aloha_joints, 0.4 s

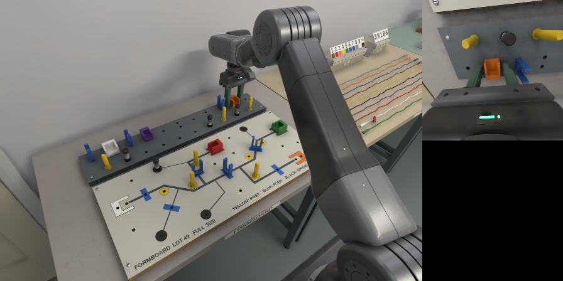R joints 14 69 38 0 73 -14, 739 -235 19, 0 1 -100, 0 100 1, 46. Torso joints 434. Base. Camera 100 306 591, 60 -41 -69, -55 -83 2
[0.244, 1.204, 0.660, 0.005, 1.277, -0.242, 0.42, 0.434, 0.000, 0.000, 0.000]

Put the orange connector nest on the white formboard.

[0.243, 1.199, 0.668, 0.003, 1.268, -0.240, 0.19, 0.434, 0.000, 0.000, 0.000]
